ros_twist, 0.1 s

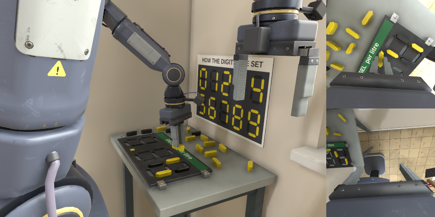R 422 -170 277, 0 0 -100, 0 -100 0, 110. L 462 187 61, 6 -7 -100, -92 -40 -3, 13. Base. Camera 102 -439 360, 42 87 -25, 90 -44 0

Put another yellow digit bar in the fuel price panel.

right_twist: {linear: {x: 0.000, y: 0.000, z: 0.000}, angular: {x: 0.00, y: 0.00, z: 0.00}}
right_gripper: {position: 0.110}
left_twist: {linear: {x: -0.245, y: 0.107, z: -0.022}, angular: {x: -0.01, y: 0.01, z: -0.89}}
left_gripper: {position: 0.000}
cmd_vel: {linear: {x: 0.000, y: 0.000}, angular: {z: 0.00}}
